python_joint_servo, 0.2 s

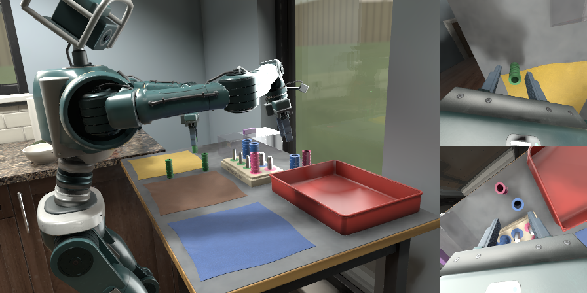R joints 94 23 -88 71 -98 90 -114, 598 -136 130, 20 -7 -98, -32 -95 0, 59. L joints 84 61 -88 111 85 -88 25, 426 273 50, 1 0 -100, -43 -90 -1, 51. Torso joints 416. Base. Camera -12 -1052 406, 37 89 -27, 91 -40 -6
right.servo_j([1.647, 0.400, -1.544, 1.237, -1.718, 1.565, -1.987])
right.gripper.move(0.059)
left.servo_j([1.466, 1.067, -1.535, 1.946, 1.492, -1.530, 0.436])
left.gripper.move(0.051)
torso.move(0.416)
base.move(0.000, 0.000, 0.000)

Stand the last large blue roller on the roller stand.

right.servo_j([1.602, 0.415, -1.553, 1.174, -1.728, 1.501, -2.136])
